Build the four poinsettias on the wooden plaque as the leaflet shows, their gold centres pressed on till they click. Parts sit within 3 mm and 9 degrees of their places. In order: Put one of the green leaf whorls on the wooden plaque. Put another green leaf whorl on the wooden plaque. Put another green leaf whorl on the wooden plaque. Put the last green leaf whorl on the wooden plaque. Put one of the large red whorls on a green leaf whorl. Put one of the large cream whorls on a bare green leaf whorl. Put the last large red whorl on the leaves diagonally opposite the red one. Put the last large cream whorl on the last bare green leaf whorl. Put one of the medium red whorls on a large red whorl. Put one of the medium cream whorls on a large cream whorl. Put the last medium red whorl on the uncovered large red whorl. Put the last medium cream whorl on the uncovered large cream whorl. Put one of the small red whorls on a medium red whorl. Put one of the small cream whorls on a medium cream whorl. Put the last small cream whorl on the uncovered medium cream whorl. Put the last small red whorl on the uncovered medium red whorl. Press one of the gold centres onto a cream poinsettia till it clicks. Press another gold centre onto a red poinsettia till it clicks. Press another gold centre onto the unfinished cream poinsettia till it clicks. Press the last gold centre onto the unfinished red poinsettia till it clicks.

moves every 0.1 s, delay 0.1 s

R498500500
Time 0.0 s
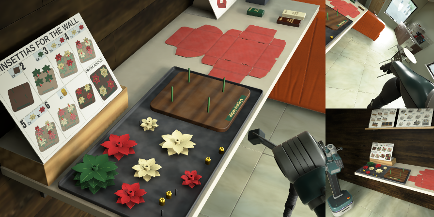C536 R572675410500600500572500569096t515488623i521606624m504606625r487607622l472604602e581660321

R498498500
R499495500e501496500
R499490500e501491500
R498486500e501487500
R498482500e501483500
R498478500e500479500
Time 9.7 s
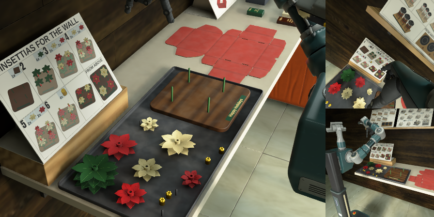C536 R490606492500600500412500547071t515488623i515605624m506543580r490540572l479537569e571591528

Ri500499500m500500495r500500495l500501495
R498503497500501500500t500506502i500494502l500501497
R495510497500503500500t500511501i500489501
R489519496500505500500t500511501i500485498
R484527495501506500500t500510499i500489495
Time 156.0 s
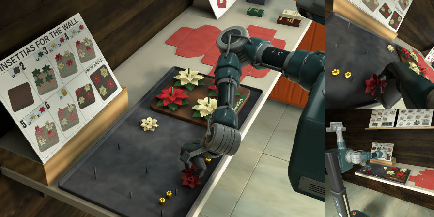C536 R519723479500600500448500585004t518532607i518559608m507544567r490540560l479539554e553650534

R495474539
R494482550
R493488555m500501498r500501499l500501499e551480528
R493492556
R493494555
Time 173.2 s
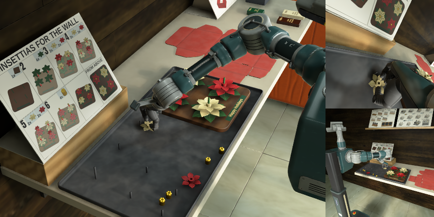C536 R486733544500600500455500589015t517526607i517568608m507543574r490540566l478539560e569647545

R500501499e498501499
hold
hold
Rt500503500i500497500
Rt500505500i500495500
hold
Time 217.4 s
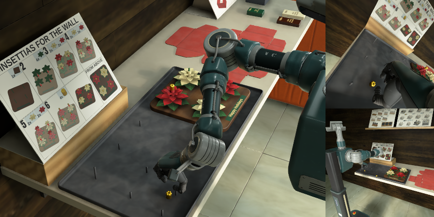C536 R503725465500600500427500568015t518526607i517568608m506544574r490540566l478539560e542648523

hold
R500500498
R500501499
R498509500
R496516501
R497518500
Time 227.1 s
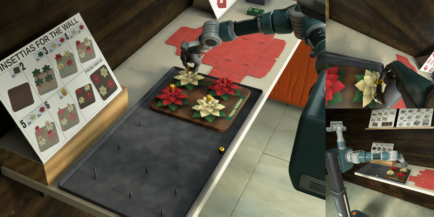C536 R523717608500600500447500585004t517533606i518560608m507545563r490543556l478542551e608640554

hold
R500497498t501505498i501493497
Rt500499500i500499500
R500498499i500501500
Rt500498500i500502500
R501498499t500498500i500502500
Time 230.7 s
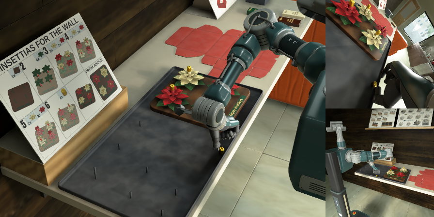C536 R544726511512599494547500588014t517527607i517568608m507544574r490540566l478539560e574644547

R500496499
R501493499
R505495498
R508500498
R506504499500501500500
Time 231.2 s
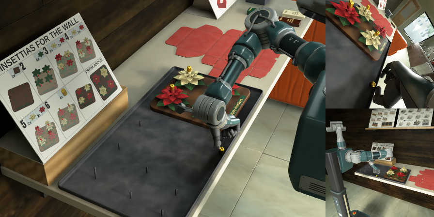C536 R545724511512599494547500589014t517527607i517568608m507544574r490540566l478539560e574643547

R503506499
hold
hold
hold
R499495499
R498492498
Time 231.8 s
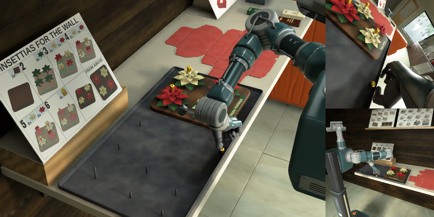C536 R546726511512599493547500588014t517527607i517568608m507544574r490540566l478539560e575645548

R499497498
R500505498
R500506499
hold
hold
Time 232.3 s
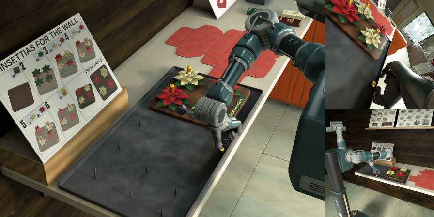C536 R546726511512599493547500588014t517527607i517568608m507544574r490540566l478539560e575645547

hold
R502495499
R502493500
R502498500
R501505499500499500500
R500505499
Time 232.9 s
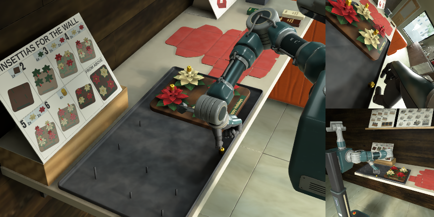C536 R546724511512599493547500588014t517527607i517568608m507544574r490540566l478539560e576644548

R500502499
hold
hold
R500495498
R499492498
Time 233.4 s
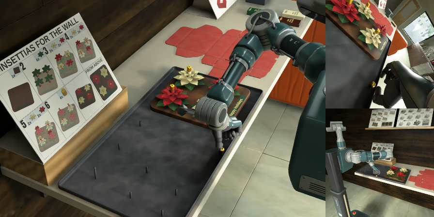C536 R546726511512599493547500588014t517527607i517568608m507544574r490540566l478539560e576645548

R499497498
R501505498
R501506498
hold
hold
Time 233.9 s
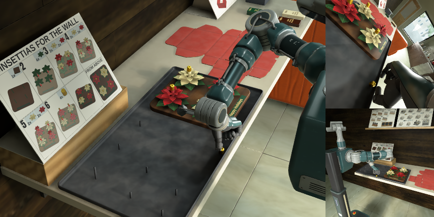C536 R546726511512599493547500588014t517527607i517568608m507544574r490540566l478539560e575645548

hold
R500501499
R500503499
R501505499
R501505499e500501500
R501505500e500500500
R501506500
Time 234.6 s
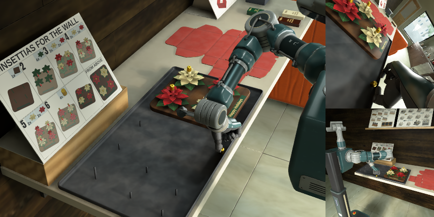C536 R546728511512599493547500588014t517527607i517568608m507544574r490540566l478539560e575646547

R501506499
R501505498
R501505499
R500506499
R500506499
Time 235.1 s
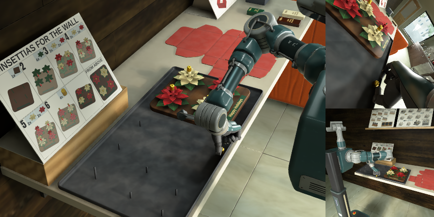C536 R546731511512599493547500588014t517527607i517568608m507544574r490540566l478539560e575647547

R500505499
R501505499
hold
R500501498
R500500498
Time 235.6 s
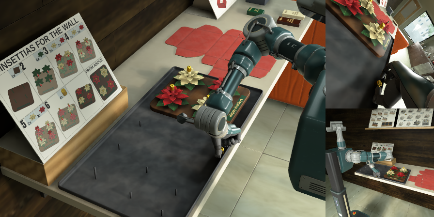C536 R546734511512599493547500588014t517527607i517568608m507544574r490540566l478539560e574649547

hold
Rt501502500i501498500
Rt501505500i501495500
hold
Ri500495500
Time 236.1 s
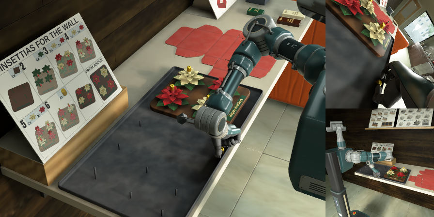C536 R546734511512599493547500588011t517529607i518566608m507544574r490540566l478539560e574649547

Ri500495500
Rt500501500i501495500
Rt500499500i500499500
Rt500502498i500498498m500500499r500500499l501500499
Rt501506496i501494496m500500497r500500497l501500497
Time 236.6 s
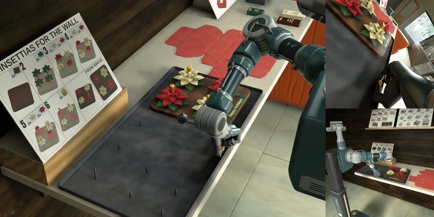C536 R546734511512599493547500588006t518531607i518560608m507544574r490540566l478539560e574649547

Rt501508496i502492496
R500499499m500500497r500500497l501500497
R500494499t500508497i501491496m500500497r500500497
R500487499i501490496m500500497l501501498
R501479500t500509496m500500497r500500497l500500498
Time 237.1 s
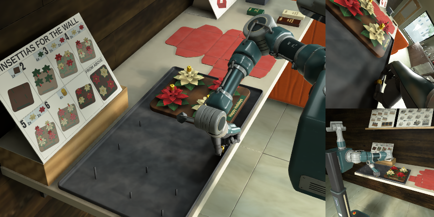C536 R546732511512599493547500588004t518533606i518559608m507544569r490540561l479539556e574649547

R502473503m500500497l500500498e508482504
R502468514500499500500m500500497r500501497l500500498
R504465527500498500500
R506469539500498500500i502490494m500501497r500501498l500501498
R507476545500498500500
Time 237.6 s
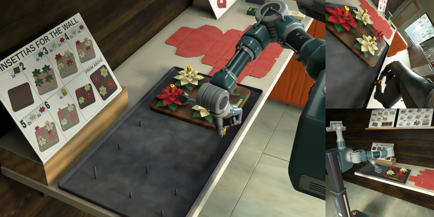C536 R547717519512599493545500589004t518533607i518559608m507544565r490541558l479540553e582639550

R506483548501498500500
R506487549501497500500r500502499l500501499
R506490549e536495502
R507492550500498500500e535494501
R507493551501498500500
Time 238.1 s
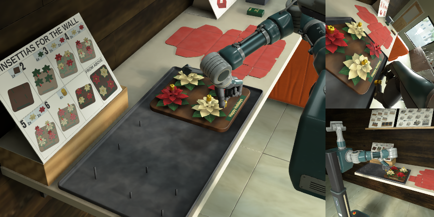C536 R550710545512599494541501591004t518533607i518559608m507545563r490542556l478541551e604634554

R507495551501498500500
R507497551501498500500
R506497551501497500500
R506498551
R506499549501498501500
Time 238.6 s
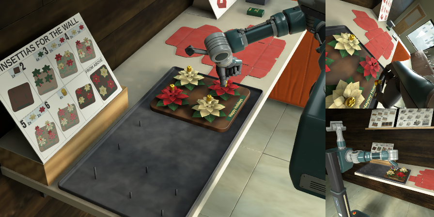C536 R554708573513599494537500593004t518533607i518559608m507545563r490543556l478541551e617634553

R506502542501498501500
R505504532e500500500
R503506519501499500500e498499500
R500507509
R500506502
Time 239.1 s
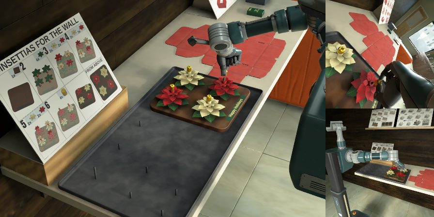C536 R556710590513599495535501594004t518533607i518559608m507545563r490543556l478541551e619635553

hold
hold
hold
hold
R500501498
R500503498
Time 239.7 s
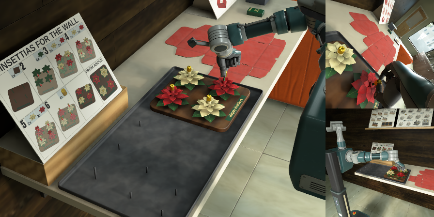C536 R556711591513599495535500594004t518533607i518559608m507545563r490543556l478541551e618635553

R500504498
R501505499
R501505499
R501505499
R501503498
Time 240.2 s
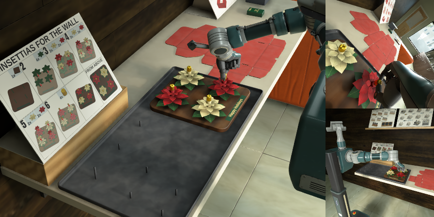C536 R556714591513599495535500594004t518533607i518559608m507545563r490543556l478541551e618636553

hold
hold
R500499499
Rt501509496
R500503499t502511495i503488493
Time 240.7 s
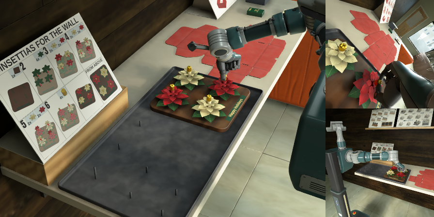C536 R556715591513599495535500594004t518533607i518559608m507545563r490543556l478541551e618636553

R500507499
R500508499
R500510499i499488492
R500510499
hold
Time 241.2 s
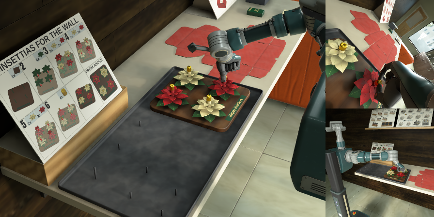C536 R556716591512599496535500594004t515533606i519560608m507545563r490543556l478541551e617637553

R502505499
R502501499
R502500499
R501500499t503511495i502488494
hold
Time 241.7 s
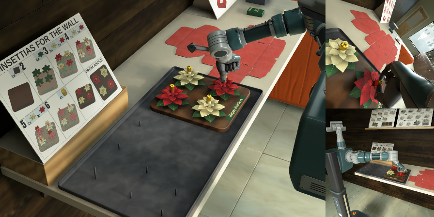C536 R556716591513599495535500594004t516533606i518560608m507545563r490543556l478541551e617637553

hold
R501500498t502507497i502492496
R501499498t500501499i500499499
Rt500499500i500501500
R501498498t500498500i500502500
R501497498t500497501i500502500
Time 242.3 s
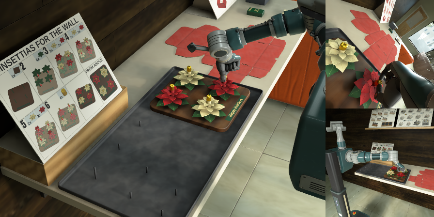C536 R556716591513599495535500594005t516532606i518560608m507545563r490543556l478541551e617637553

R501495498t500497500i500503500
R501490498t500495500i499506500m500499504r500500503l500500502
R500483497t501496500m500498507r500499504l500499503
R496475492t501498500m500498507r500497504l501498506
R492469485m500500506r500498505l500499504e501489499
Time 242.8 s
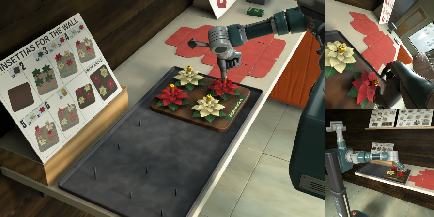C536 R556711590513599495535500594014t516526606i517567608m507543568r490542559l478540553e619636553

R485469473m500501504r500499505l500500502
R478471462m499501503l500500502
R473478455
R471483453m500500501r500500502
R471487451l501500501e468490500
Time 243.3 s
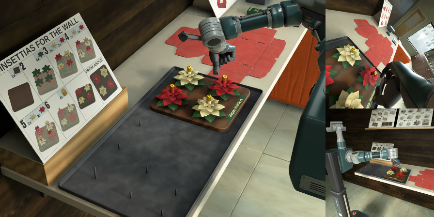C536 R546697574513599496535500594014t517526606i517567608m506543574r490540565l478539558e614631553

R471490451l501500501e464488498
R471492451
R471494451l500500501
R471495450e457489491
R471496450e456481487
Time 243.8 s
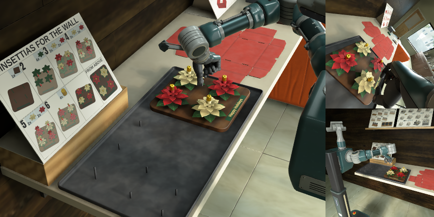C536 R531693549513599496535499594014t517526606i517567608m506543574r490540566l479539559e594626552

R471496450e453477481
R472498452e455484480
R476498458e462489481
R481499467e470489482
R490499481e484490488
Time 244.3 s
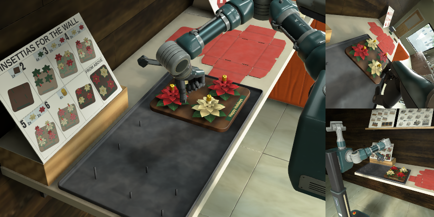C536 R517692525513599495535500594014t517526606i517567608m506543574r490540566l479539559e571618543

R497499493e495494495
hold
hold
hold
hold
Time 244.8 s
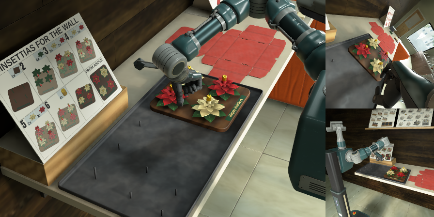C536 R515692523513599495535500594014t517526606i517567608m506543574r490540566l479539559e567615539

hold
hold
hold
hold
hold
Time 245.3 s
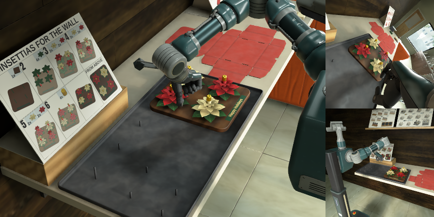C536 R515692523513599495535500594014t517526606i517567608m506543574r490540566l479539559e567615539

hold
hold
hold
hold
hold
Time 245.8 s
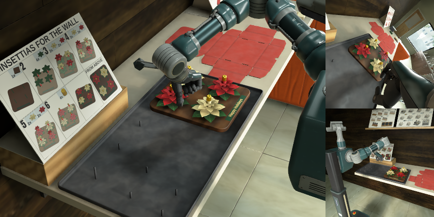C536 R515692523513599495535500594014t517526606i517567608m506543574r490540566l479539559e567615539

done
